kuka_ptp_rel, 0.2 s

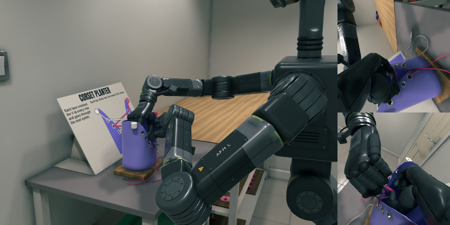R joints 77 21 -73 68 115 -67 -44, 515 16 128, -21 22 -95, 10 97 20, 6, tips 18 32 106, 18 62 108, 6 44 74, -10 40 66, -21 39 59. L joints 45 33 -54 122 31 -52 -43, 492 12 135, 85 -7 -52, 9 100 0, 0, tips 18 -36 106, 20 -51 108, 7 -45 65, -10 -42 57, -21 -41 52. Torso joints 272. Base. Camera 13 965 500, 39 -89 -25, -92 -40 1

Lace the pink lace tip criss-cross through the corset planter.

R: PTP_REL {A1 -0.20, A2 0.05, A3 -0.02, A4 0.15, A5 -0.11, A6 0.15, A7 -0.02}
R: GRIP(4.1)
R: SET_thumb({thumb_x -0.1, thumb_y 1.9, thumb_z -0.7})
R: SET_index({index_x -0.3, index_y -2.6, index_z -0.1})
L: SET_thumb({thumb_x -1.1, thumb_y 0.3, thumb_z -0.4})
L: SET_ring({ring_x 0.1, ring_y 0.2, ring_z 1.3})
L: SET_little({little_x -0.4, little_y -0.1, little_z 0.9})
